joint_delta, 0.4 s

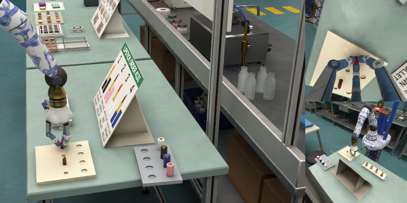R joints 2 31 3 121 -3 28 3, 446 6 38, 0 0 -100, 100 1 0, 9, tips 0 -11 148, 11 7 148, -11 7 148. Torso joints 587. Base. Camera 418 -1474 883, 22 88 -43, 97 -24 0

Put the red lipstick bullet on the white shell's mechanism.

R502479502500502521498491t500505496i493496495m507496496 B500500500
